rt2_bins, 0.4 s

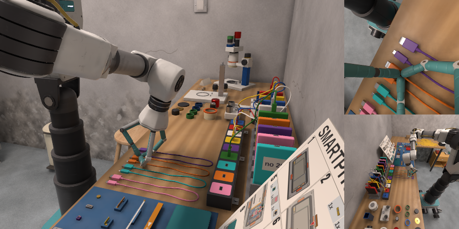R 338 -127 -14, -34 2 -94, 94 -7 -34, 4, tips 0 -10 165, 6 2 167, -8 3 167. Base. Camera 611 -766 409, -23 90 -36, 97 25 -1

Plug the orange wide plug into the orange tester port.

0 128 128 146 128 128 128 255 128 128 128 127 128 128 129 128 128 128 128 128
